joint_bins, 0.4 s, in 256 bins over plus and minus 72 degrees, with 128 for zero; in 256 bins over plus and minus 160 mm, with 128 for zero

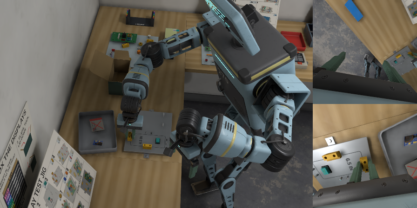R joints 98 7 -87 64 -104 85 -7, 569 -27 38, 0 -1 -100, 90 -44 0, 19. L joints 129 55 -88 89 100 -106 46, 512 361 306, 0 0 -100, 17 -98 0, 110. Torso joints 445. Base. Camera 958 1077 1430, -30 -64 -71, -93 38 5

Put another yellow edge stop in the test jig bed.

127 128 127 127 127 127 127 0 128 128 128 128 128 128 128 255 128 128 128 128
